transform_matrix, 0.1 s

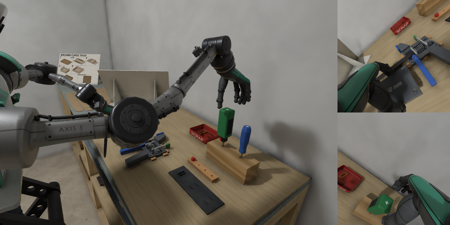R 717 -198 266, 1 0 -100, 100 1 1, 74, tips 15 2 124, 21 91 125, 4 92 125, -12 92 122, -28 94 108. L 414 145 76, 1 -1 -100, -100 0 -1, 76, tips 15 -2 125, 24 -93 126, 7 -93 125, -10 -43 55, -22 -42 51. Base. Camera 190 -629 508, 49 77 -40, 84 -53 0
right matrix: -0.009 1.000 0.006 0.717 1.000 0.009 -0.002 -0.198 -0.002 0.006 -1.000 0.266; gripper: 0.074; thumb: 0.015 0.002 0.124; index: 0.021 0.091 0.125; middle: 0.004 0.092 0.125; ring: -0.012 0.092 0.122; little: -0.028 0.094 0.108
left matrix: -0.005 -1.000 0.005 0.414 -1.000 0.005 -0.007 0.145 0.007 -0.005 -1.000 0.076; gripper: 0.076; thumb: 0.015 -0.002 0.125; index: 0.024 -0.093 0.126; middle: 0.007 -0.093 0.125; ring: -0.010 -0.043 0.055; little: -0.022 -0.042 0.051
base: 0.000 0.000 0.000

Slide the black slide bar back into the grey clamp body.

right matrix: -0.009 1.000 0.006 0.718 1.000 0.009 -0.002 -0.198 -0.002 0.006 -1.000 0.265; gripper: 0.075; thumb: 0.015 0.002 0.125
left matrix: -0.006 -1.000 0.004 0.436 -1.000 0.006 -0.006 0.115 0.006 -0.004 -1.000 0.088; gripper: 0.061; thumb: 0.016 -0.034 0.122; index: 0.023 -0.075 0.126; middle: 0.006 -0.076 0.123; ring: -0.011 -0.043 0.055
